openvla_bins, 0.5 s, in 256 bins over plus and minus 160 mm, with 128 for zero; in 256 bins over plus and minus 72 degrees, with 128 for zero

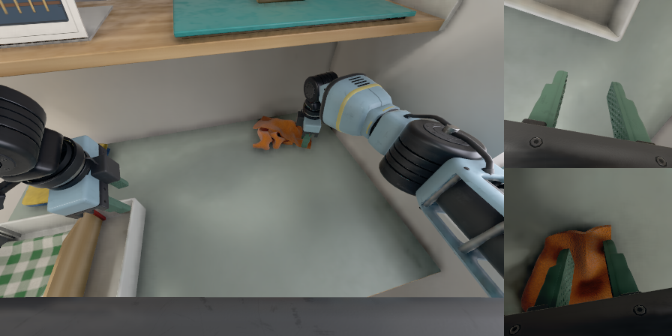R 190 -101 689, 2 57 82, -16 82 -56, 32. L -257 54 375, 0 43 90, -34 -85 41, 43. Base. Head 0 52. Camera 1278, 0 -62 -79

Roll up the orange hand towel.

128 129 127 127 128 128 36 128 128 128 128 128 128 99 128 128 128 128 128
